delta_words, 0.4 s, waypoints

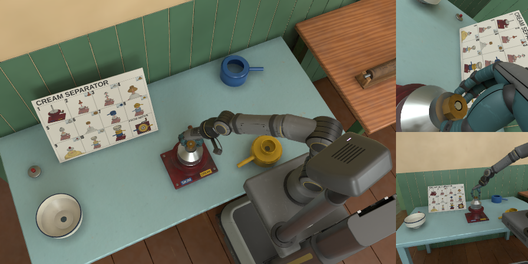R 47 1343 568, 2 100 0, -99 2 16, 35, tips 12 15 104, 18 63 106, 3 63 106. Base. Camera 2266, 5 91 42, 100 -5 0

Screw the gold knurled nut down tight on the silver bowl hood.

R left 2 up 2 near 1 tipnear 1 ccw 51 tipleft 1 open 1t499500500i500500500m500500500 B500500500
